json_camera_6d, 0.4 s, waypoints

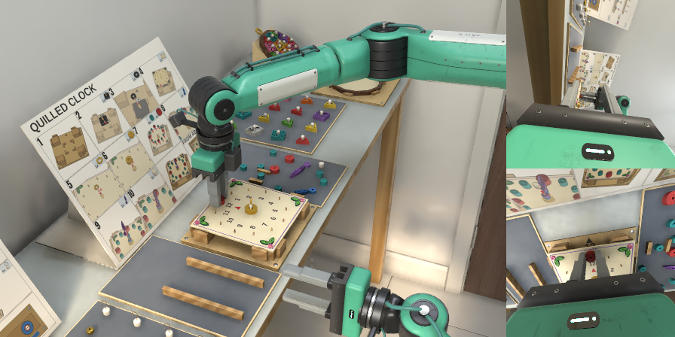R -67 54 1221, 1 83 55, 42 -51 75, 19. L 62 185 1003, -91 -21 36, -2 -83 -56, 44. Base. Camera 768, -3 -83 -55
{"right": {"position": [-0.067, 0.054, 1.221], "rotation": [-0.908, -0.220, 0.357, 0.419, -0.507, 0.753], "gripper": 0.019}, "left": {"position": [0.062, 0.185, 1.003], "rotation": [-0.414, 0.516, -0.750, -0.022, -0.830, -0.558], "gripper": 0.044}, "base": [0.000, 0.000, 0.000]}

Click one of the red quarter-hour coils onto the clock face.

{"right": {"position": [-0.067, 0.057, 1.223], "rotation": [-0.908, -0.217, 0.360, 0.419, -0.508, 0.752], "gripper": 0.000}, "left": {"position": [0.062, 0.185, 1.004], "rotation": [-0.414, 0.514, -0.751, -0.021, -0.830, -0.557], "gripper": 0.044}, "base": [0.000, 0.000, 0.000]}
